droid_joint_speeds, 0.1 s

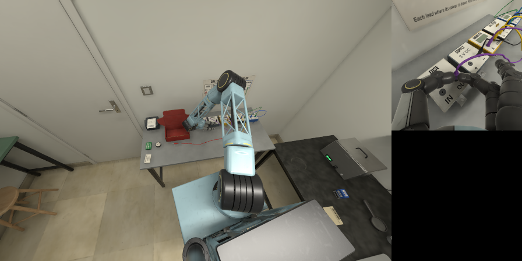R joints 26 75 32 106 53 -78 65, 750 -183 70, 41 -71 -57, -86 -50 1, 4, tips 0 -16 159, 30 94 176, 0 12 161, -30 95 176. Torso joints 684. Camera 9 178 1026, 56 -20 -80, -34 -94 0

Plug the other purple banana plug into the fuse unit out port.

[0.03, -0.02, 0.03, 0.01, 0.03, 0.07, -0.04, 1.00, 0.000, 0.000, 0.000, 0.000, 0.000, 0.000, 0.000, 0.000, 0.000, 0.000, 0.000, 0.000, 0.000]
